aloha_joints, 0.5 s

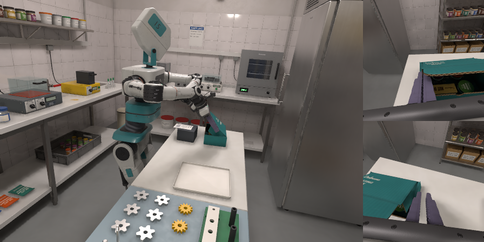R joints 101 53 -102 118 -115 60 67, 542 -167 123, 56 18 -81, 15 -98 -12, 14. L joints 89 24 -106 126 -153 96 112, 506 68 108, 83 3 -56, 7 -100 5, 2. Torso joints 386. Base. Camera 534 -1377 566, -15 93 -33, 98 19 7
[1.560, 0.417, -1.842, 2.201, -2.671, 1.668, 1.961, 0.01, 1.757, 0.916, -1.786, 2.057, -2.013, 1.055, 1.177, 0.11, 0.386, 0.000, 0.000, 0.000]

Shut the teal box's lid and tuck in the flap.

[1.601, 0.307, -2.091, 2.206, -2.856, 1.727, 2.206, 0.00, 1.688, 0.611, -1.710, 1.461, -1.439, 1.081, 0.543, 0.52, 0.388, 0.000, 0.000, 0.000]
